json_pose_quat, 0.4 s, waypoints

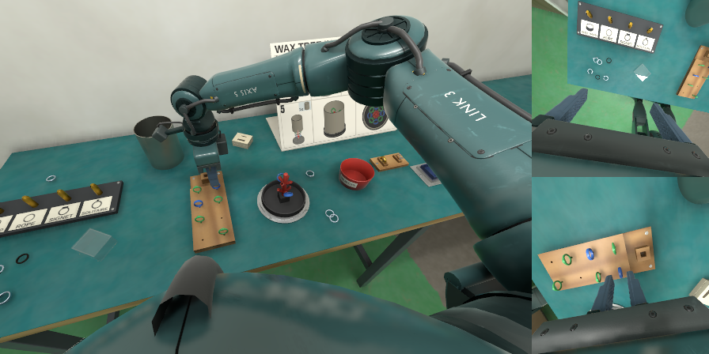R 497 11 67, -1 0 -100, 100 1 -1, 24. L 388 378 289, 0 0 -100, 0 -100 0, 110. Base. Head -15 48. Camera 105 -20 483, 64 -17 -75, -25 -97 0
{"right": {"position": [0.497, 0.011, 0.067], "rotation": [0.005, -0.705, -0.709, 0.002], "gripper": 0.024}, "left": {"position": [0.388, 0.378, 0.289], "rotation": [0.000, -1.000, -0.001, 0.000], "gripper": 0.110}, "base": [0.000, 0.000, 0.000], "head": [-0.257, 0.844]}

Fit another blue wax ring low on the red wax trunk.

{"right": {"position": [0.497, 0.010, 0.042], "rotation": [0.004, -0.705, -0.709, 0.002], "gripper": 0.014}}
